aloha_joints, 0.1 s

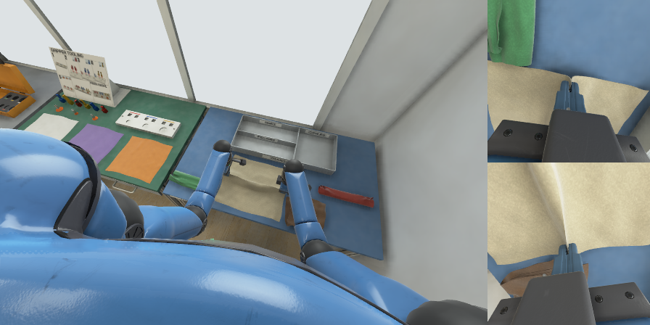R joints -20 13 76 0 -89 -68, 486 -66 40, 0 -1 -100, 100 -3 0, 3. L joints 3 10 80 0 -90 86, 495 236 40, 0 0 -100, 100 -3 0, 3. Torso joints 808. Base. Camera 95 20 898, 49 15 -86, 29 -96 0
[0.048, 0.171, 1.400, -0.003, -1.574, 1.493, 0.03, -0.355, 0.226, 1.326, -0.004, -1.558, -1.184, 0.03, 0.808, 0.000, 0.000, 0.000]

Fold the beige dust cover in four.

[0.049, 0.166, 1.417, 0.000, -1.580, 1.491, 0.00, -0.355, 0.221, 1.343, -0.005, -1.565, -1.184, 0.01, 0.808, 0.000, 0.000, 0.000]
